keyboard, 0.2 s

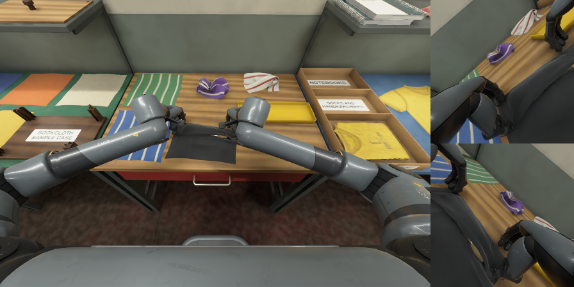R 70 508 426, -1 100 0, -18 0 98, 38, tips 18 18 123, 26 72 124, 6 73 125, -15 73 121. L -150 508 436, 0 100 1, -18 1 -98, 42, tips 17 -17 123, 26 -76 125, 6 -74 124, -15 -73 121. Base. Head 0 55. Camera 1305, 0 82 57, 100 0 0

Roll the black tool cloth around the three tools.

R> r1 s3 z10 thumb -1 -2 0 index 0 1 0 middle 0 2 0 ring 0 2 0 L> a1 s2 z12 thumb 0 2 0 index 0 -3 0 middle 0 -3 0 ring 0 -2 0
